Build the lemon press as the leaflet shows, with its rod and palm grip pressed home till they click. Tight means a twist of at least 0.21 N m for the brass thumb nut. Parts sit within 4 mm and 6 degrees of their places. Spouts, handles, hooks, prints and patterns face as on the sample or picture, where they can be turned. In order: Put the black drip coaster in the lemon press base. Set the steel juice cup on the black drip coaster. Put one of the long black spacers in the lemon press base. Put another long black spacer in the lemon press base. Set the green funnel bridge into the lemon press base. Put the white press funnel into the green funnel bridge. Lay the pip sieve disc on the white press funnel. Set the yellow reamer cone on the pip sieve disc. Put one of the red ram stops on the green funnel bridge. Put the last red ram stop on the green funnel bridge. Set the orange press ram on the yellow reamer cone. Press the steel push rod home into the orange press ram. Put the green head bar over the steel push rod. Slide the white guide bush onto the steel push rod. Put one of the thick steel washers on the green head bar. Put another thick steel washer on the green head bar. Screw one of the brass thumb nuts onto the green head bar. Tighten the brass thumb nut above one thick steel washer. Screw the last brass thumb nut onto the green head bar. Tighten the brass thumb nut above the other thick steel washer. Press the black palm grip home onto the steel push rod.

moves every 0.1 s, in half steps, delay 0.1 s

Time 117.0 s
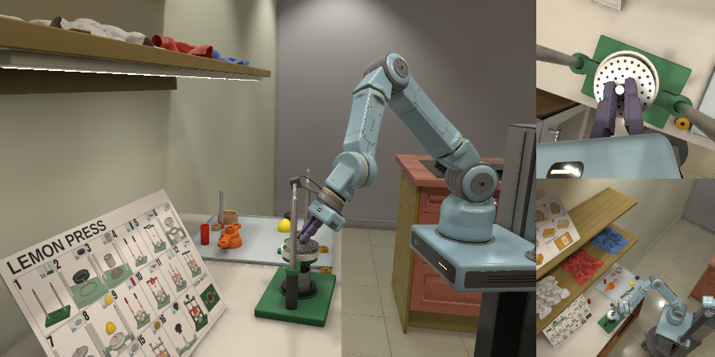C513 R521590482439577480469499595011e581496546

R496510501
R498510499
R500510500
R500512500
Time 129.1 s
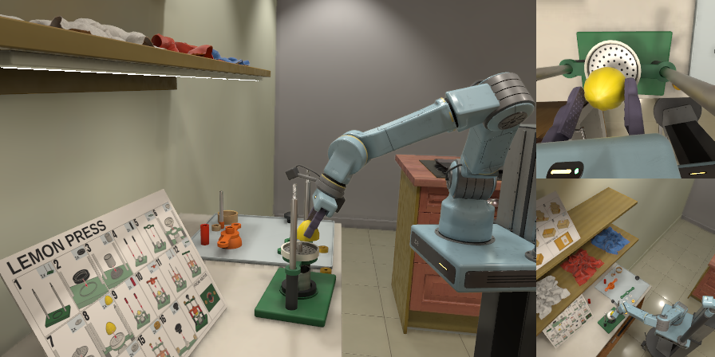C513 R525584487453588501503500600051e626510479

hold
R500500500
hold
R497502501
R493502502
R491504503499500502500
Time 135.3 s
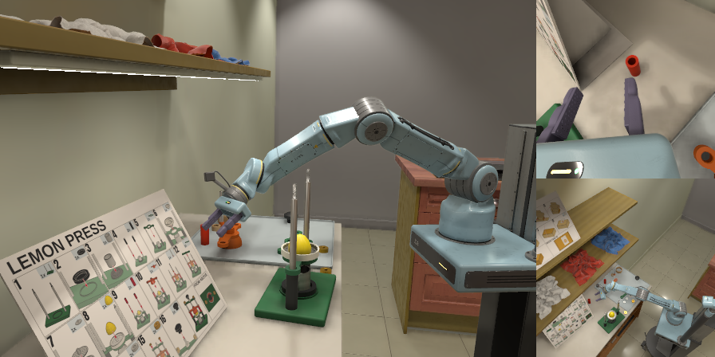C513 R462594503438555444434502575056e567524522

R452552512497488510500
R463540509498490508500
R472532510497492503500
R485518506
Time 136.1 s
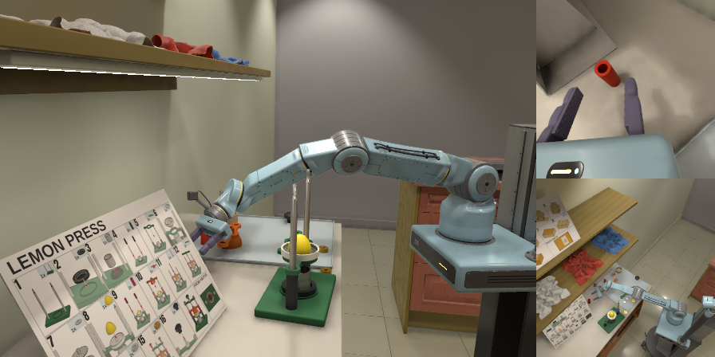C513 R451605507441550436427500568056e556547532

R499512491
R499522485
R499528479
R499528477
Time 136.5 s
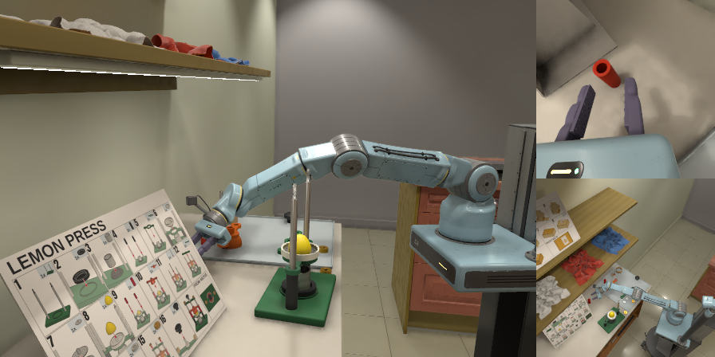C513 R451609504441550436427500568039e555549532

R497528478501500503500
R494526479
R492520480
R489516482
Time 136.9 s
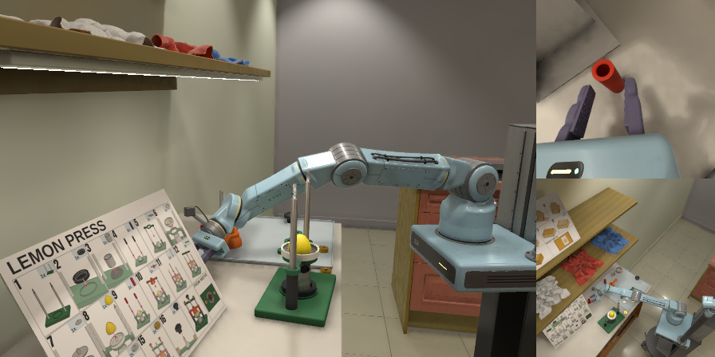C513 R450615499441550437427499568039e555555530

R489510484
R488510486
R492508485
R496506486
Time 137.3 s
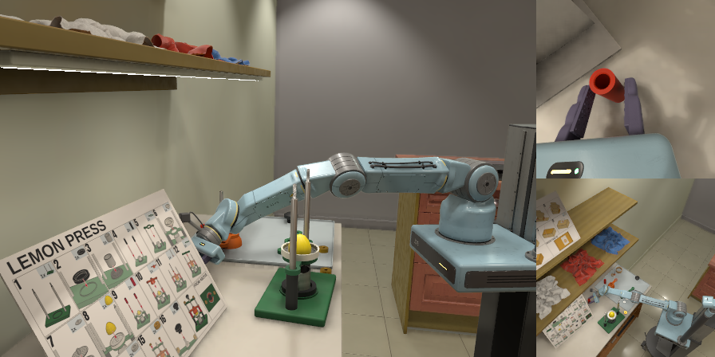C513 R447617496441550437427499568039e554562530

R499502491
hold
hold
hold
R500500500500500500481
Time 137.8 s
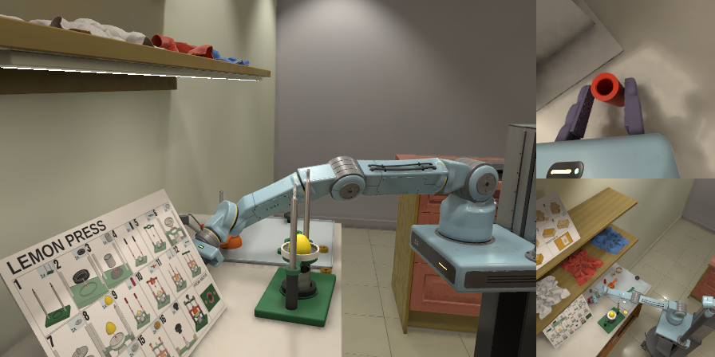C513 R447618494441550437427499568039e554564530

hold
hold
hold
hold
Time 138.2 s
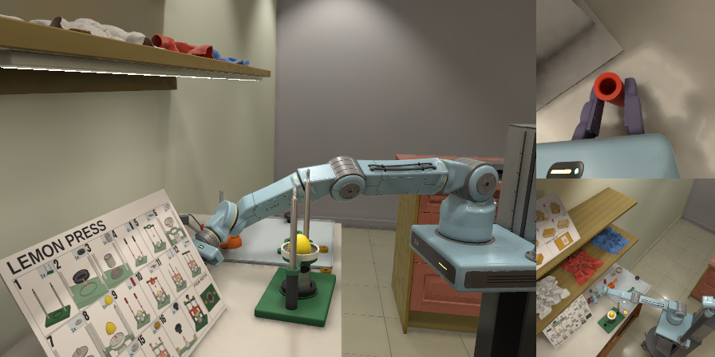C513 R447618494441550437427499568025e554564530

hold
R500500500500502500493
R500500500500502500504
R503490499
R503474499499500497500
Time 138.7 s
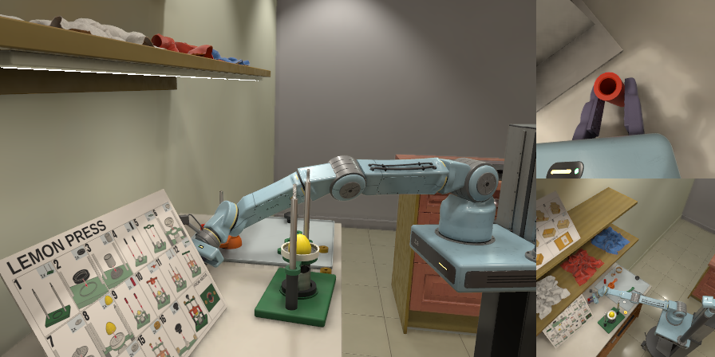C513 R447618494440550437427499569025e554564530

R505452497e507464485
R507434498
R515418499500502500500
R525406502500506500500
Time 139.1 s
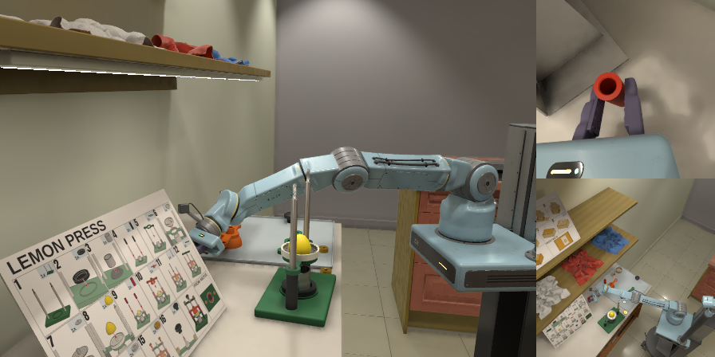C513 R448608494441550437427500569025e555555527

R532400498500508500500
R535398497500508500500
R534402500501506498500e545414479
R534398500501506498500e549420480
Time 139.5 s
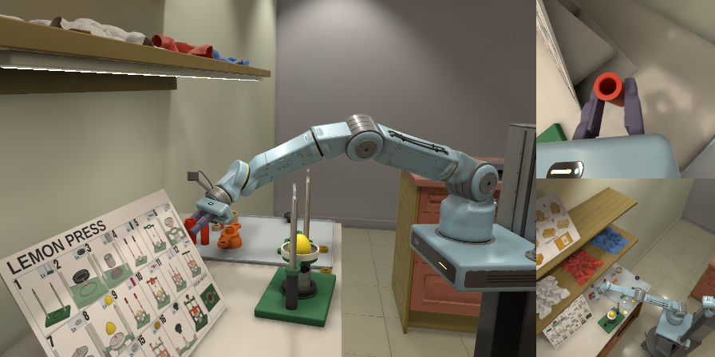C513 R454587494437550440431500572025e563533523

R534398499500508500500
R534398499500508500500
R535402497500508500500
R538402494500508500500
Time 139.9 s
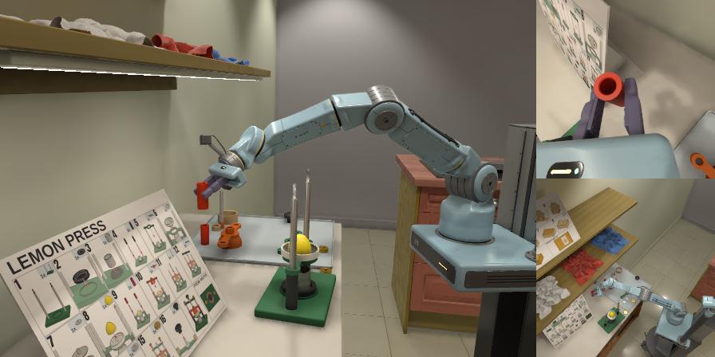C513 R462564494434550443435501576025e574515519

R549406487500510500500
R558416477502512501500
R569434464501514498500e582444468
R577454452501514498500e588452464
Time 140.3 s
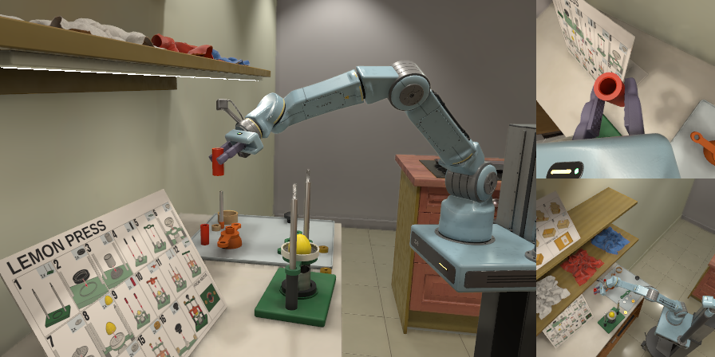C513 R471546492431550448440501580025e588500517

R582472443500516500500
R583486439500516500500
R582498436500516500500
R582502436503516499500
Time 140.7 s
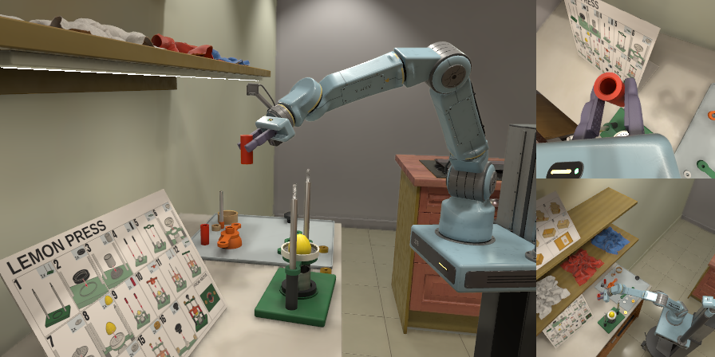C513 R488536480425550456450501586025e608491510

R582502436503516499500
R579502438500516500500
R574504442500514500500
R564508445500514500500
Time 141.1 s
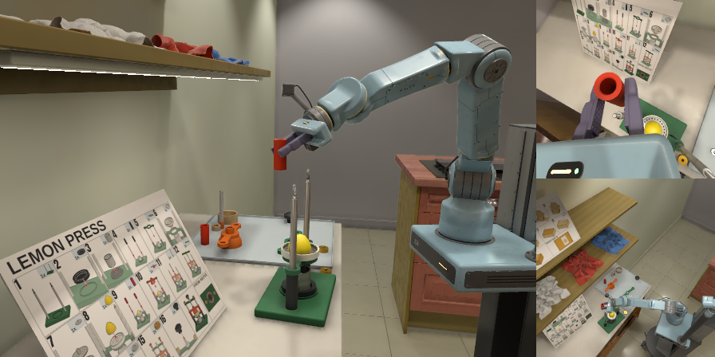C513 R508536465420550467462500592025e626488501

R543512457500512500500
R511516478
R488514498500502500500
hold
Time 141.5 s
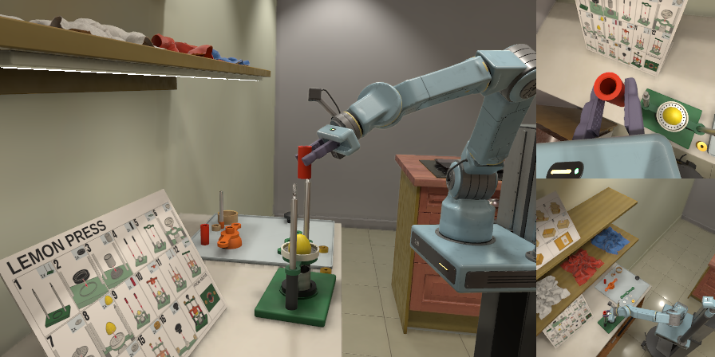C513 R518538456418550473469500595025e637495489

R498502499
hold
hold
hold
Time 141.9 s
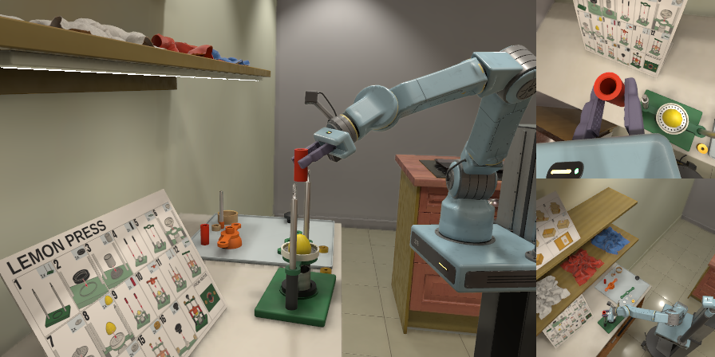C513 R516539456418550473469500595025e636496489

R500500500
R499500504
R498502508
R497502510
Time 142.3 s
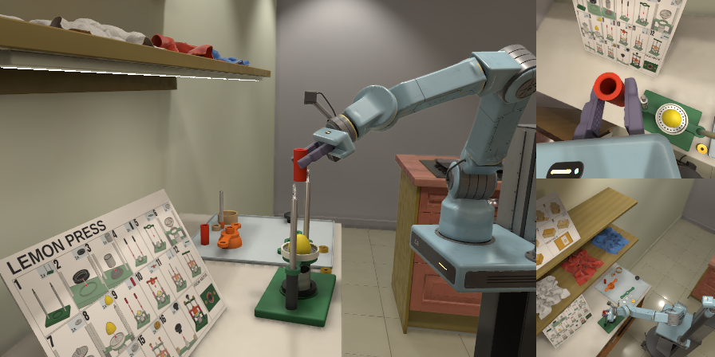C513 R516540457418550473469500595025e636495489

R497502510
R496504511
R496504511
R496502511
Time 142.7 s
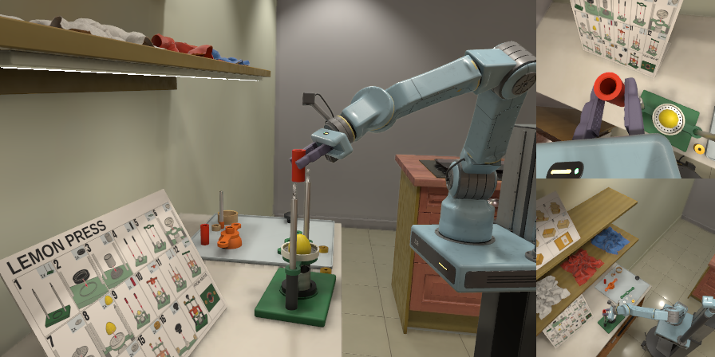C513 R515540459418550473469500595025e634493492

R499502510
R497504510
R496504511
R496504511501500503500
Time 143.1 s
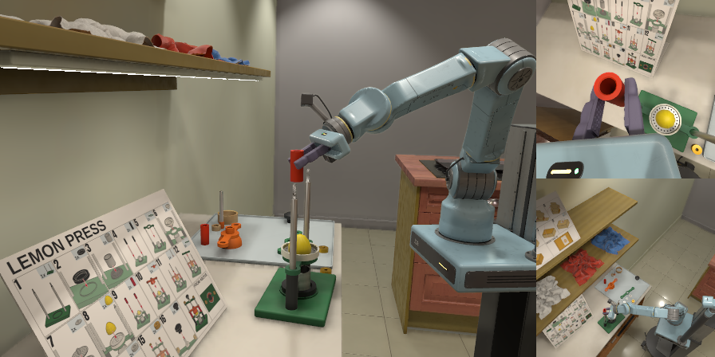C513 R515541461418550473469500595025e633491494

R497502510
R497502510
R501506504e497496503
R502510501e499502497
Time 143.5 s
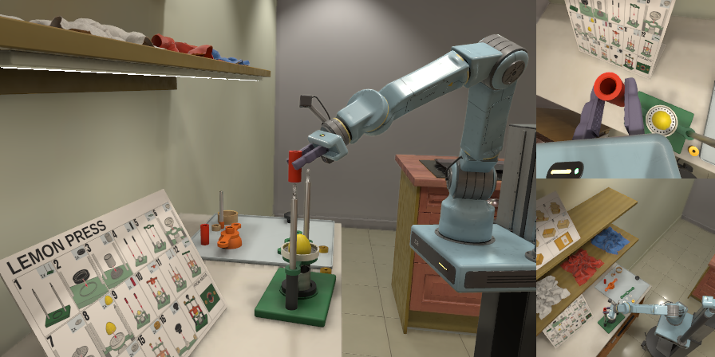C513 R514542464417549473469499595025e630489499

R501512498e496500501
R497512501e491498508
R499512502e492498504
R502514501e501506492
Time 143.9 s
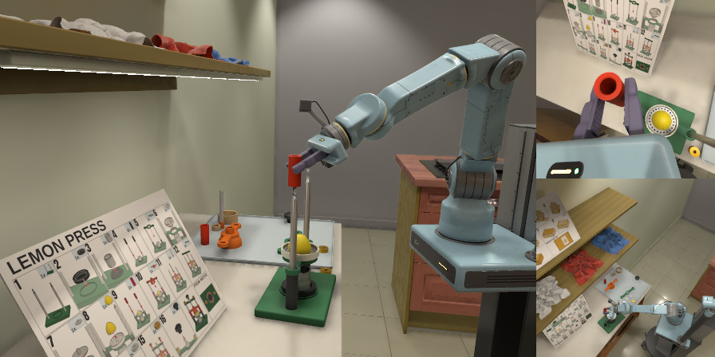C513 R514544464417549473469499595025e629489499

R500512500e506514481
R500512500e508518475
R500510500e510516476
R500510500e507514479
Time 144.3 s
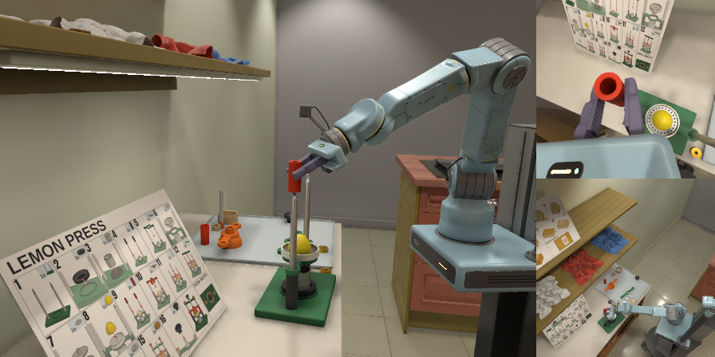C513 R514547464417549473469499595025e630491496

R500510500e506514483
R500510500e503512484
R500512500e503512484
R500510500e503512484
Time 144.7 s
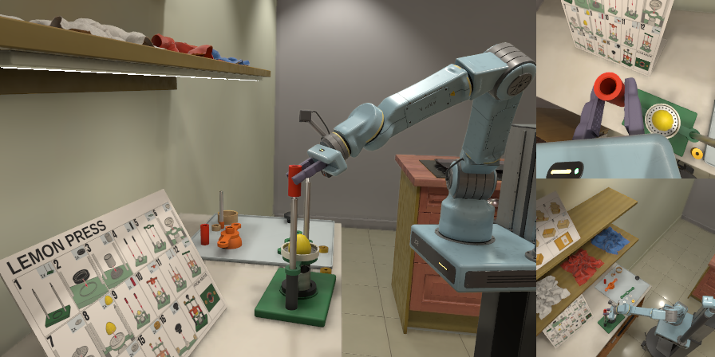C513 R514549464417549473469499595025e631494492

R501512498
R500512500
R500510500
R500508500
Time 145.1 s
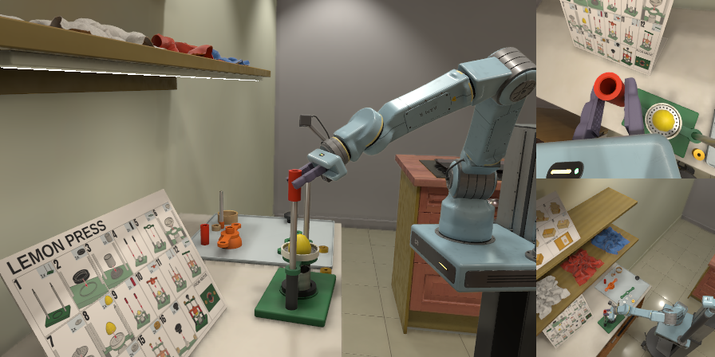C513 R514552464417549473469499595025e632497488

hold
hold
R500516500
R500536500
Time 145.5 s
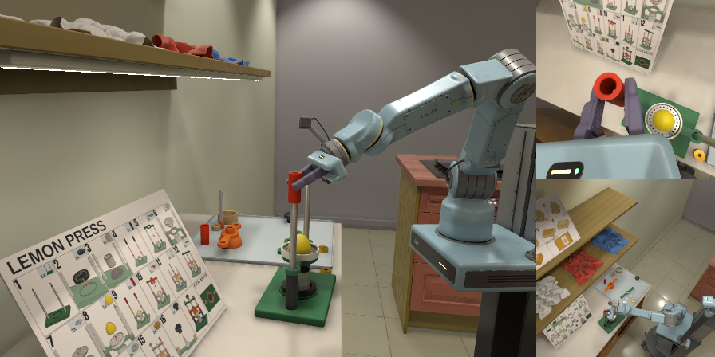C513 R514553464417549473469499595025e632498487

R499554497
R500566500
R500574500
R500576500
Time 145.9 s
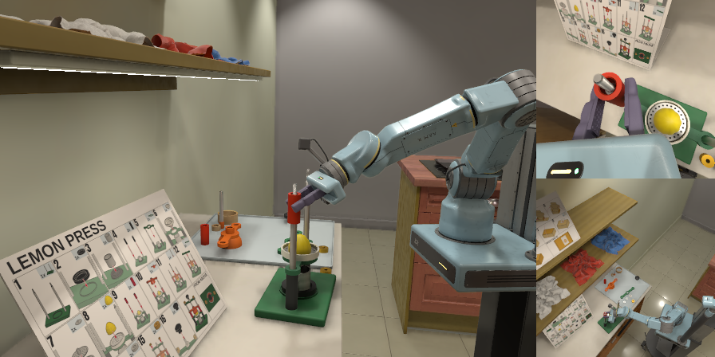C513 R514566464417549473469499595025e633509478

R500576500
R500574500
R500564500
R500554500
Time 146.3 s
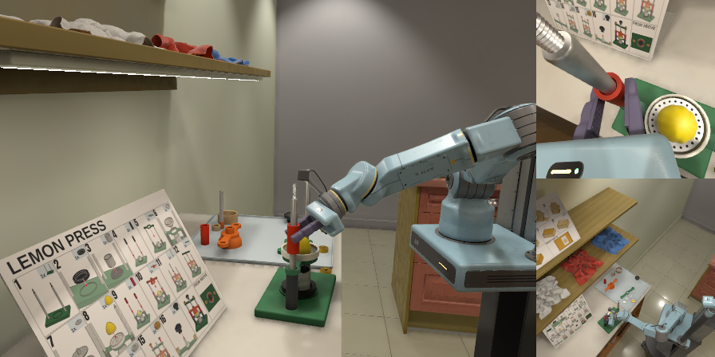C513 R514582464417549473469499595025e632525468

R500538500
R500524500
R500510500
hold
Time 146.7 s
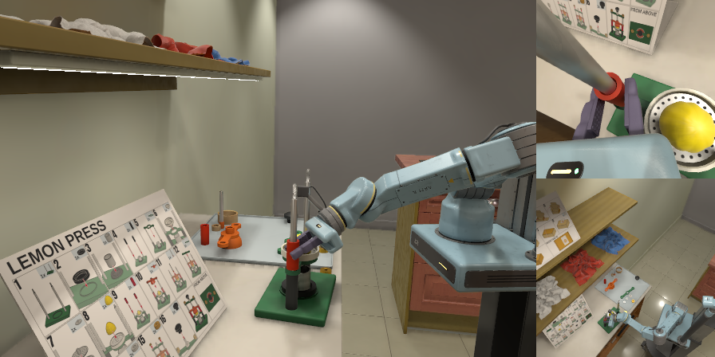C513 R514589463417549473469499595025e631533464

hold
R500502500500500500510
R500502500500500500509
hold
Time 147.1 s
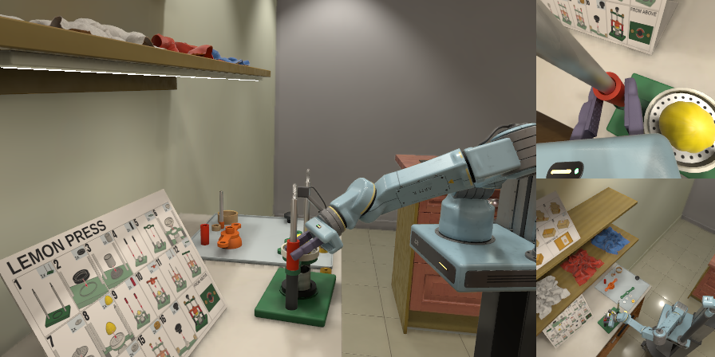C513 R514589464417549473469499595031e632534464

hold
R507498504
R516494509
R531486514e530488499
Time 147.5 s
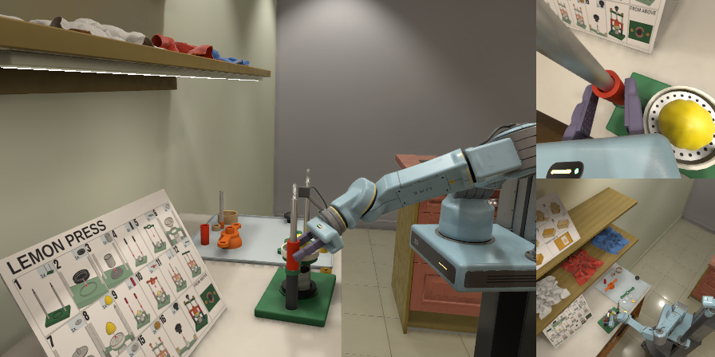C513 R515589464417549473469499595034e632534464

R546478519e544482500
R543462529501500498500
R524436542
R504418552501500496500
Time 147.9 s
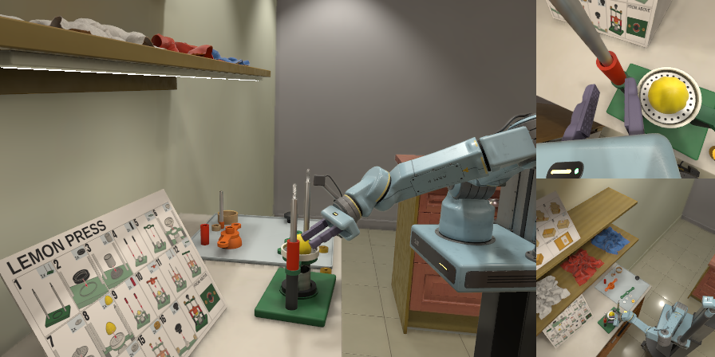C513 R524582469418550473469500595034e640528465

R499410554
R498408558501500496500
R498408556501500496500
R498408558501500496500e500404589
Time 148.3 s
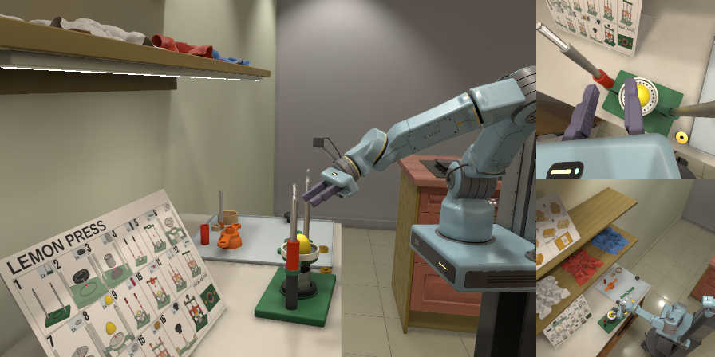C513 R524562482419552473468499595034e639507478

R495410561501498496500e499412594
R486426569501498496500
R471448583501500496500
R457482587501500496500
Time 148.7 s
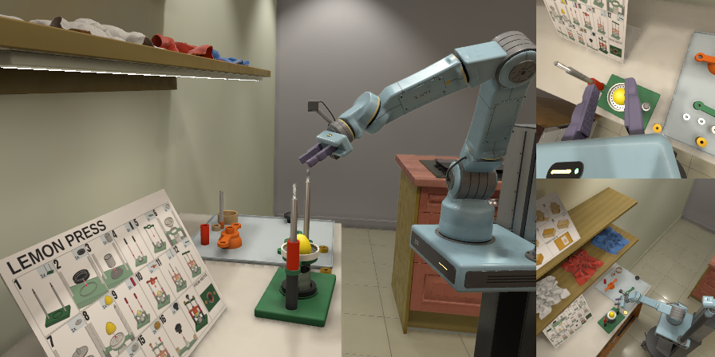C513 R522545497420554473468499595034e638487498

R447516584501498496500
R443542578501498496500
R440556573
R442562567501500498500
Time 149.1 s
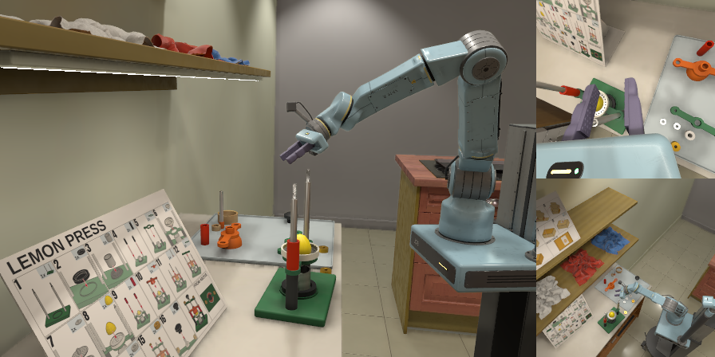C513 R510549515422557473467499594034e623486506

R445562566501500496500
R444562568
R441564569499498496500e405554515
R442564567
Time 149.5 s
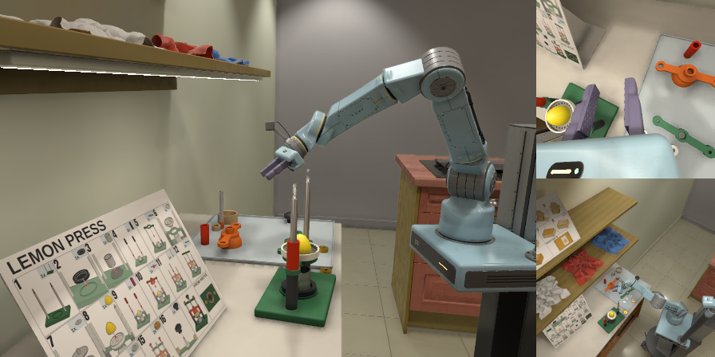C513 R497563530424559473466500594034e603495507

R445562566501500498500
R444562568501500498500
R442564567501498496500
R441564569
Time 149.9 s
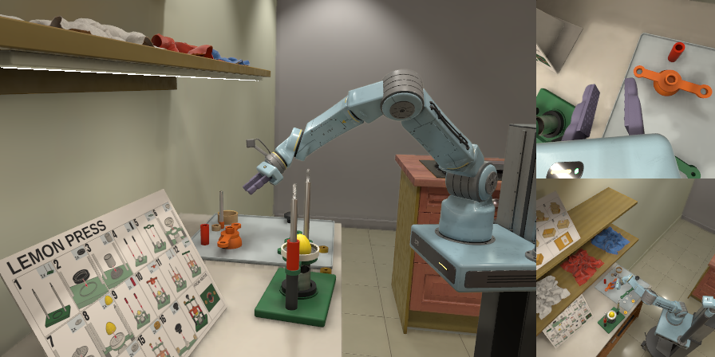C513 R485577545426561473466500594034e583508513

R442562567501500498500
R445562566501500498500e436570548
R445562566e441574552
R448556561501498498500e450568555
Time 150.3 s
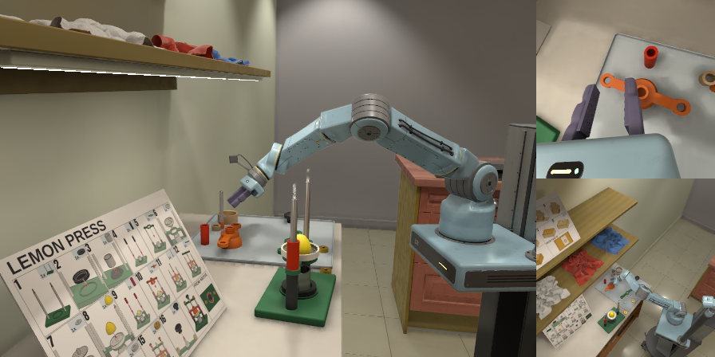C513 R472592560427563472465500594034e567523524

R458546551501498496500
R465538541
R472530533
R482520522
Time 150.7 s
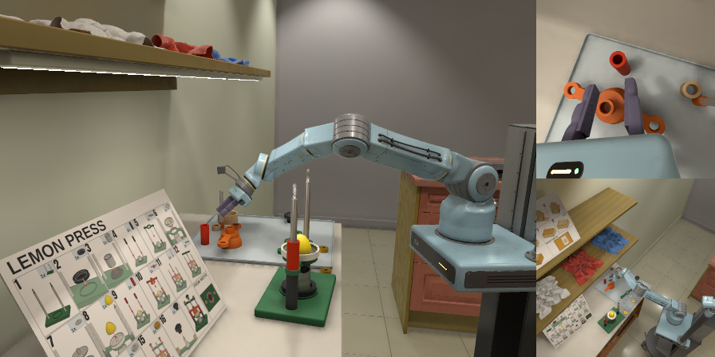C513 R463602571429564472464501593034e558536536

R491508510
hold
hold
hold
R496510492502500501506
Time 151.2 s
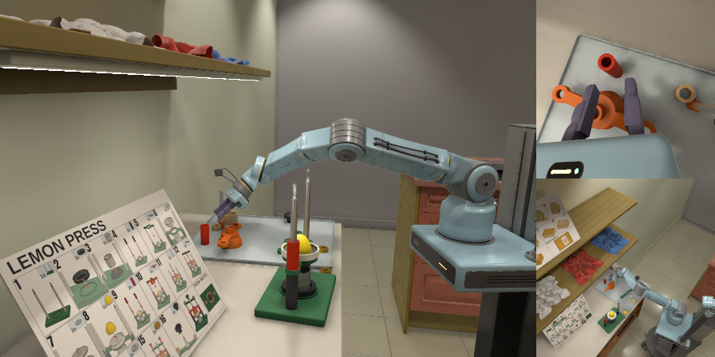C513 R461604573429564472464501593034e556539539

R490522486
R483534480
R480540479
R473536481
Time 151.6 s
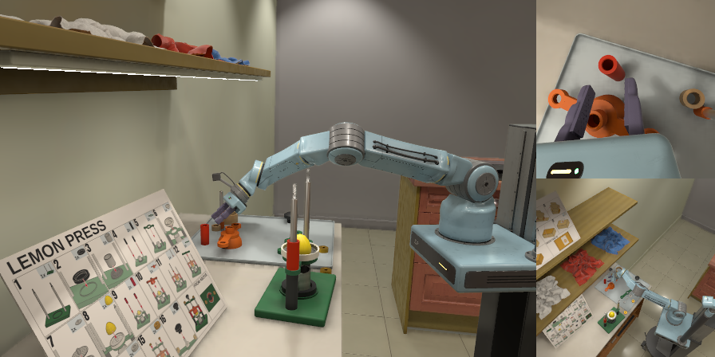C513 R459608570428564473464500593040e555543538

R471524484
R477514488
R482510486
hold
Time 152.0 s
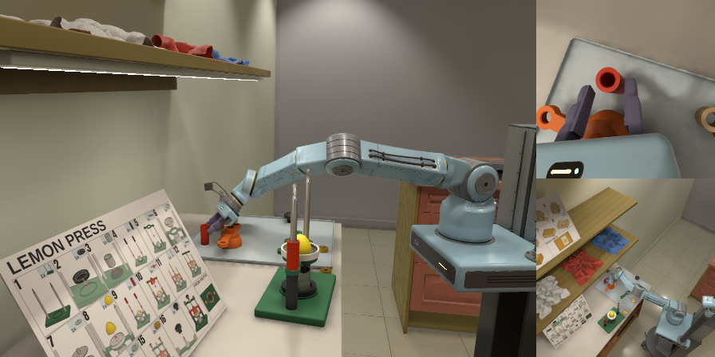C513 R453614566428564473464500593040e553550539

R497502497
Re500508494
hold
hold
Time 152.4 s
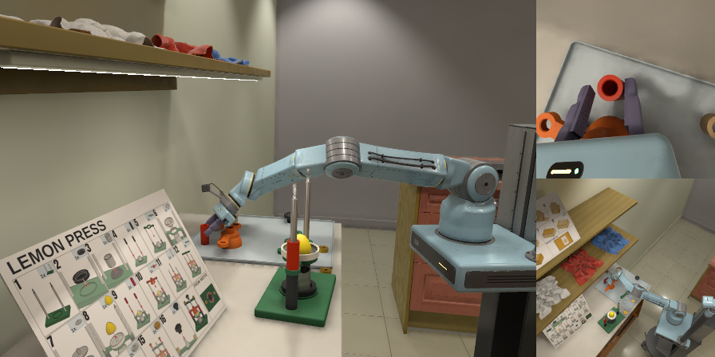C513 R452615565428564473464500593040e553552539

R499500502500500500481
hold
R500500500
hold
